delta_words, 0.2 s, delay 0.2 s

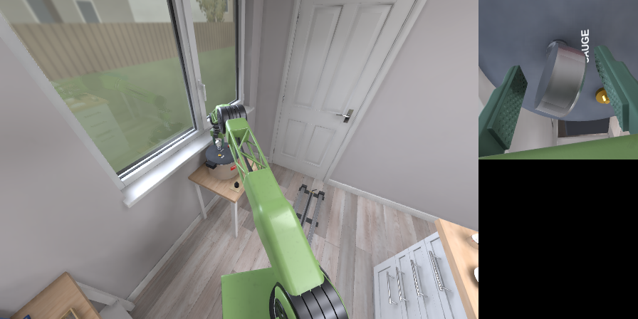R -170 783 1086, 0 100 0, 92 0 -38, 66. Base. Head -8 41. Camera 1048, 0 66 75, 100 0 0

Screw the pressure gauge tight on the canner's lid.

R right 0 ccw 37 B500500500 E501500
